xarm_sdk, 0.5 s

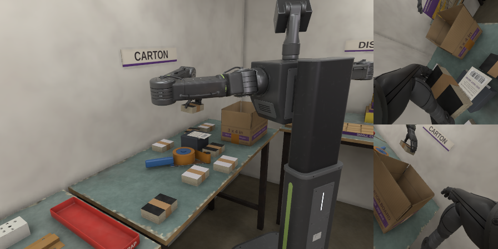R 440 -304 246, 20 24 -95, 61 73 31, 81, tips 13 -31 89, 18 110 90, 3 111 91, -10 111 88, -26 105 69. L 435 259 244, 26 17 -95, -46 89 4, 81, tips 13 17 100, 17 -93 102, 3 -92 103, -10 -92 101, -24 -86 87. Base. Camera -690 776 531, 88 -37 -30, -40 -91 -4
right.set_servo_cartesian([440.2, -303.8, 246.5, 161.8, 0.1, 140.4])
right.set_gripper_position(850)
right.move_thumb(12.7, -31.3, 89.0)
right.move_index(17.7, 110.2, 89.6)
right.move_middle(3.0, 111.2, 91.0)
right.move_ring(-10.3, 111.1, 87.8)
right.move_little(-25.9, 105.5, 69.4)
left.set_servo_cartesian([434.5, 258.8, 243.9, 177.6, 17.8, -153.5])
left.set_gripper_position(850)
left.move_thumb(12.7, 17.2, 100.0)
left.move_index(17.5, -92.9, 101.6)
left.move_middle(3.4, -92.5, 103.5)
left.move_ring(-10.1, -92.3, 100.8)
left.move_little(-23.8, -86.0, 86.7)
base.move(0.0, 0.0, 0.0)

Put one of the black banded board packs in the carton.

right.set_servo_cartesian([440.2, -304.1, 246.3, 161.8, 0.1, 140.4])
right.move_thumb(13.0, -31.2, 89.4)
right.move_index(17.7, 110.1, 89.7)
right.move_middle(2.9, 111.2, 91.0)
left.set_servo_cartesian([454.5, 111.0, 241.8, 178.0, 17.7, -152.4])
left.move_thumb(10.6, 9.2, 102.0)
left.move_index(17.4, -79.7, 105.5)
left.move_middle(3.4, -86.4, 104.2)
left.move_ring(-9.4, -89.6, 101.8)
left.move_little(-23.8, -86.7, 86.4)
base.move(0.0, -0.2, 0.0)
